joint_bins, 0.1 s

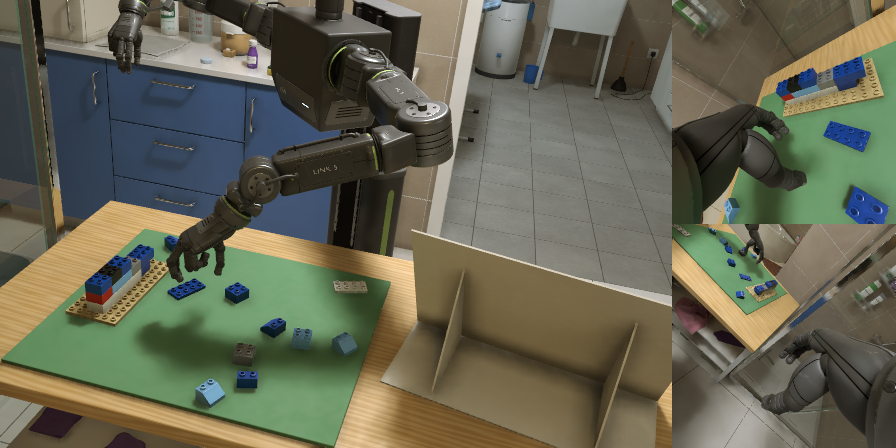R joints 109 77 -92 120 108 -65 -9, 438 -242 267, 0 0 -100, 61 79 0, 53, tips 13 6 104, 20 72 106, 6 72 105, -8 34 55, -18 33 50. L joints 97 82 -111 101 79 -39 15, 514 412 92, 1 -1 -100, -98 17 -1, 54, tips 13 -6 104, 20 -72 106, 6 -72 105, -8 -34 55, -18 -33 49. Torso joints 706. Base. Camera 863 1365 742, -48 -74 -47, -86 50 9

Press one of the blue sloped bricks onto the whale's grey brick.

128 128 128 128 128 128 128 168 128 128 128 128 128 128 128 128 128 128 128 128 128 128 128 127 138 129 133 117 124 143 170 128 128 128 128 128 128 128 128 128 128 128 128 128 128 128 128 128 128 128
